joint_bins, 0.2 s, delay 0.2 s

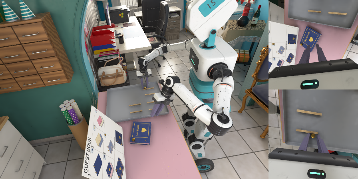R joints 68 36 -75 91 -107 92 -46, 495 -182 24, 0 1 -100, 99 14 0, 33. L joints 71 70 -62 132 -110 92 -2, 436 291 164, 41 5 -91, -79 -48 -38, 27. Torso joints 385. Base. Camera 463 980 917, 9 -78 -62, -99 -3 -11

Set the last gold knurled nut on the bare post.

129 127 127 127 128 129 128 26 128 128 128 128 128 128 128 54 128 128 128 128
